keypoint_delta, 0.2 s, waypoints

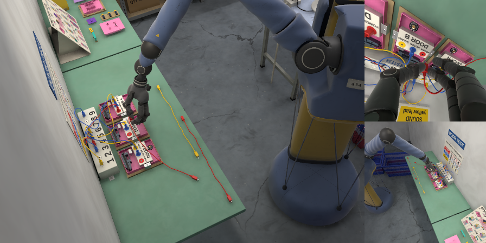R -330 1245 1036, -30 89 -33, 78 3 -63, 9, tips 0 -11 172, 15 26 178, -15 14 178. Base. Camera 1375, -6 78 63, 100 8 0

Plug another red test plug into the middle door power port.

R480535492503497488489496498t500510495i500501500m501481491 B500500500
